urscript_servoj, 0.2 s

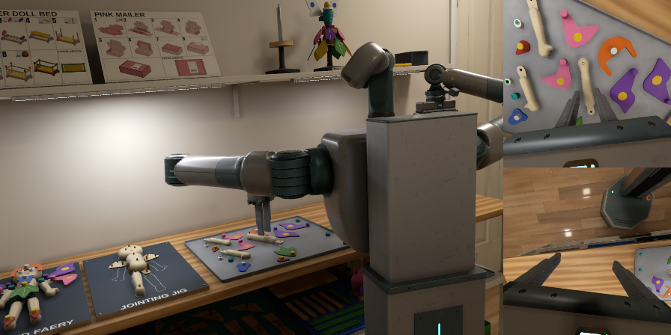R joints 127 72 -95 120 -64 110 -127, 419 -406 1111, 0 0 -100, 0 100 0, 128. L joints 88 43 -96 108 86 -84 -70, 577 215 832, 0 0 -100, 70 -71 0, 36. Torso joints 631. Base. Camera -920 519 1356, 97 -18 -18, -19 -98 -8
servoj([2.2154, 1.2517, -1.6519, 2.1018, -1.1113, 1.9153, -2.2179]) # right
rq_move(0) # right
servoj([1.5362, 0.7478, -1.6722, 1.8902, 1.5041, -1.4575, -1.2176]) # left
rq_move(183) # left
set_torso([0.631])
set_base([0.000, 0.000, 0.0000])

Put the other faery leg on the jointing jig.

servoj([1.4990, 0.7429, -1.6852, 1.8778, 1.4677, -1.4296, -1.2203]) # left
set_base([0.000, 0.000, 0.0001])
